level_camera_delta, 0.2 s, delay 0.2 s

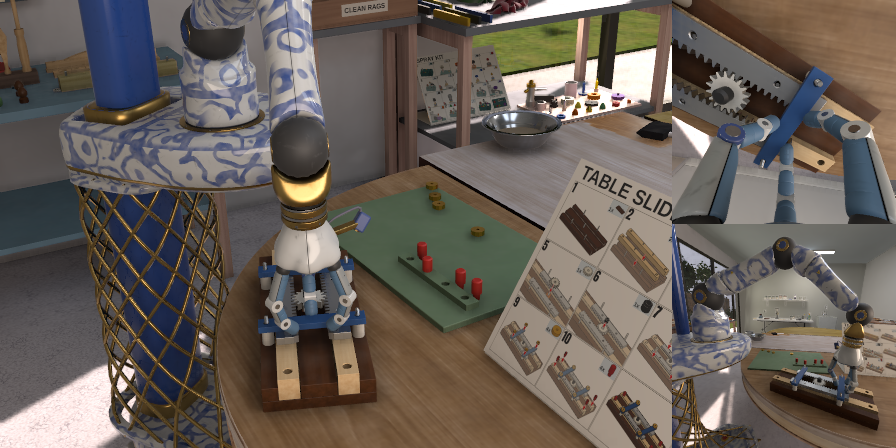R -60 589 967, 0 100 8, 8 8 -99, 37, tips 0 -15 148, 26 19 146, -26 19 146. Base. Camera 1426, -2 42 91, 100 4 0

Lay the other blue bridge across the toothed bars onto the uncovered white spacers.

R500499500500500500501t500499500i501500500m499500500
